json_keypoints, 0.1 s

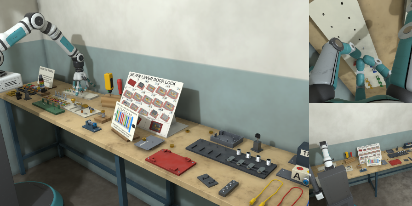R 664 -49 44, 0 0 -100, -17 99 0, 8, tips 0 -11 132, 112 -36 130, 7 10 133, -7 9 133, -108 -35 133. Base. Camera -876 -1740 750, 77 53 -35, 55 -83 -5
{"arm": {"points": [663.9, -48.7, 163.9, 666.2, -62.4, 43.8, 661.6, -34.8, 43.9], "thumb": [0.0, -11.5, 132.2], "index": [111.7, -36.4, 130.3], "middle": [7.4, 10.1, 132.8], "ring": [-7.3, 9.4, 132.6], "little": [-108.5, -35.5, 133.1]}, "base": [0.0, 0.0, 0.000]}

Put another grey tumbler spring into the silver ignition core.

{"arm": {"points": [659.1, -48.1, 150.5, 661.2, -61.5, 30.5, 656.7, -34.4, 30.5], "thumb": [0.0, -11.3, 131.8], "index": [113.1, -36.9, 128.7], "middle": [7.3, 9.3, 132.7], "ring": [-6.9, 9.8, 132.8], "little": [-112.3, -36.6, 129.2]}}
